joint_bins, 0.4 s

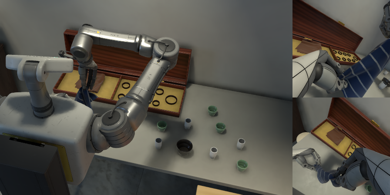R joints 92 37 -66 113 -92 95 -86, 414 20 288, -42 0 -91, 91 0 -42, 0, tips 17 43 134, 26 53 135, 7 54 135, -11 52 132. L joints 14 66 -62 127 -28 -5 145, 411 94 115, -15 -89 -43, -99 17 1, 0, tips 17 -39 135, 25 -56 136, 6 -54 136, -11 -55 132. Torso joints 740. Base. Camera -617 -496 1382, 68 16 -72, 24 -97 2

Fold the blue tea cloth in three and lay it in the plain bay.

128 128 128 128 128 128 128 0 128 128 128 128 128 128 128 128 128 128 128 128 128 128 128 128 128 128 128 0 129 114 122 126 134 125 128 131 126 128 129 128 128 128 128 128
